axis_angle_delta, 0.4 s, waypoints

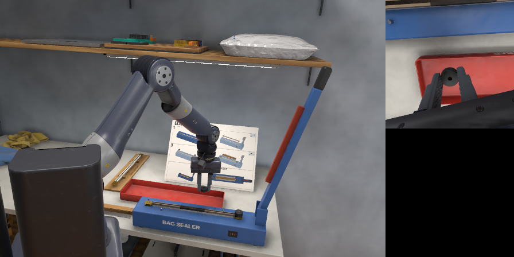R 277 -440 111, -1 1 -100, 25 97 0, 26. Base. Camera -655 -75 685, 90 -30 -32, -30 -95 5

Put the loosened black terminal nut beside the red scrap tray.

position: 0.2 -8.6 -3.0; rotation: -0.01 0.00 -1.00 44.0; gripper: 0.0
base: 0.0 0.0 0.0
